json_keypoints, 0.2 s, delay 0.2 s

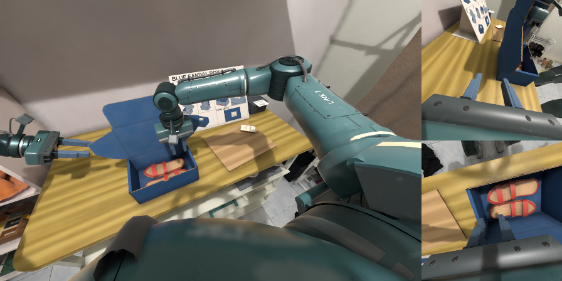R 463 -74 138, 1 0 -100, 0 100 0, 30. L 583 223 158, -1 -86 -50, -100 -1 2, 44. Base. Head -25 45. Camera 103 -34 527, 64 -30 -71, -42 -91 0
{"right": {"points": [462.0, -74.1, 257.6, 463.6, -98.6, 137.5, 463.3, -48.9, 137.6]}, "left": {"points": [583.5, 326.4, 218.4, 551.1, 222.4, 158.9, 614.7, 222.9, 157.4]}, "base": [0.0, 0.0, 0.000], "head": [-0.436, 0.787]}

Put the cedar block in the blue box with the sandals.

{"right": {"points": [466.3, -184.9, 256.4, 468.0, -210.4, 136.6, 466.7, -160.7, 136.3]}, "left": {"points": [583.4, 326.3, 217.8, 551.0, 222.3, 158.2, 614.5, 222.8, 156.8]}, "base": [0.0, -0.2, 0.000]}
